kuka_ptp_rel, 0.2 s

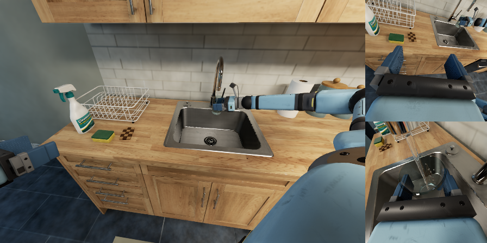R joints 48 89 -72 88 11 31 -111, 583 -653 118, 84 48 -26, 50 -87 0, 65. L joints 75 52 -77 128 44 -28 -134, 535 85 265, 53 -80 -26, -82 -57 9, 94. Torso joints 331. Camera 137 -54 507, 64 -50 -58, -61 -79 0

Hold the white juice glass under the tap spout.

R: GRIP(56.8)
